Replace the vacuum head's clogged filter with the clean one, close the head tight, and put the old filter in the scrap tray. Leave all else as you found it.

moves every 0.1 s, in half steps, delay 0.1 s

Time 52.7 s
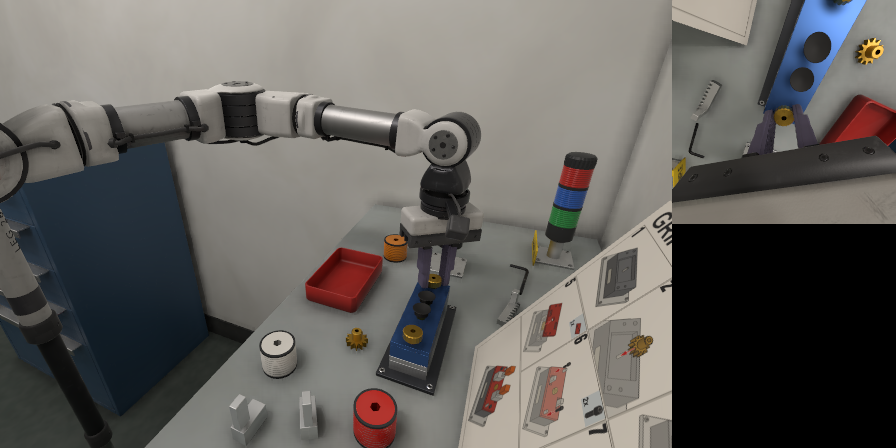C526 R537585370500600499404500472025e457523412

R500500500502388500500
R500500502500386500500
R500500502500386500500
R500500500502388500500
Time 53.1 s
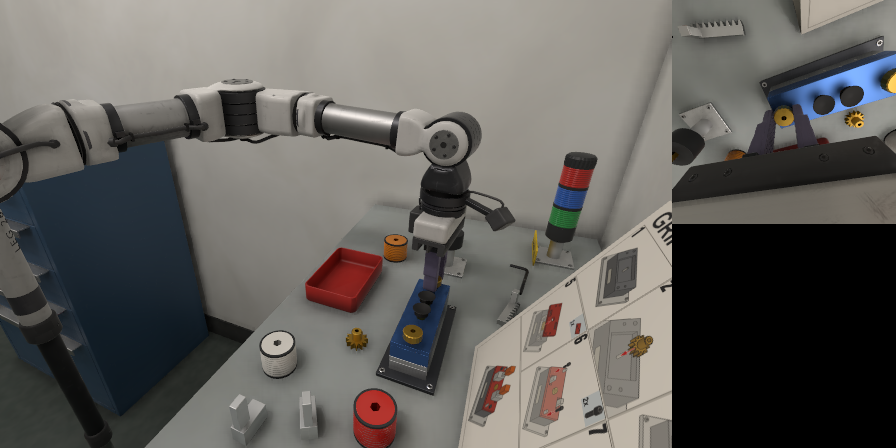C526 R537585370500600499466499406025e457522411

R500500500502388500500
R500500500502386500500
R500500500502386500500
R500500500502388500500
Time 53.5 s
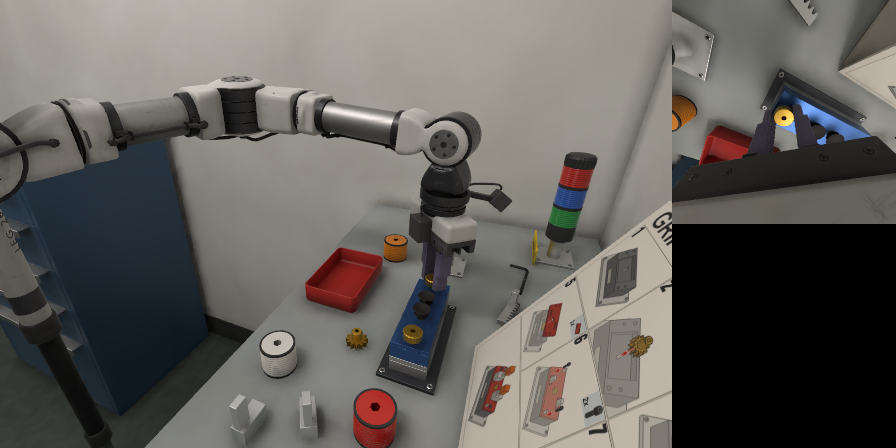C526 R537585370500600499547499412025e457521411

R500500500502388500500
R500500500502386500500e498498500
R500500500502386500500
R500500500502388500500
